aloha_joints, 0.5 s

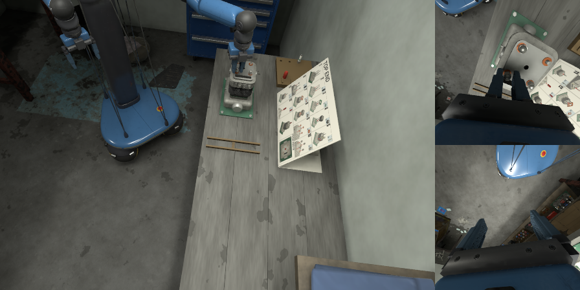R joints 3 -40 143 0 -98 -3, 218 -222 192, 10 0 -99, 0 100 0, 94. L joints 5 35 67 0 -102 -34, 635 264 213, 0 0 -100, 49 87 0, 22. Torso joints 835. Base. Camera 1225 -406 1046, -35 37 -86, 63 78 8
[0.087, 0.615, 1.174, 0.002, -1.789, -0.594, 0.23, 0.055, -0.692, 2.499, 0.006, -1.705, -0.053, 1.00, 0.835, 0.000, 0.000, 0.000]

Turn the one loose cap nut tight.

[0.086, 0.616, 1.174, 0.000, -1.788, 0.564, 0.23, 0.056, -0.692, 2.499, 0.006, -1.705, -0.054, 1.00, 0.835, 0.000, 0.000, 0.000]
